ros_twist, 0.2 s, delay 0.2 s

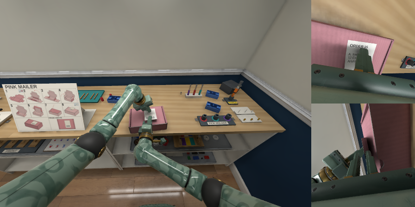R 534 16 96, 98 -13 -15, -15 -2 -99, 15. L 620 24 85, 22 -36 -91, 10 -92 38, 0. Base. Head -2 43. Camera 144 -3 592, 73 -3 -68, -3 -100 0

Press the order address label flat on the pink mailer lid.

right_twist: {linear: {x: -0.091, y: -0.092, z: 0.018}, angular: {x: 0.00, y: 0.00, z: 0.00}}
right_gripper: {position: 0.015}
left_twist: {linear: {x: 0.000, y: 0.000, z: 0.000}, angular: {x: 0.00, y: 0.00, z: 0.00}}
left_gripper: {position: 0.000}
cmd_vel: {linear: {x: 0.000, y: 0.000}, angular: {z: 0.00}}
head: {pan: 0.00, tilt: 0.00}
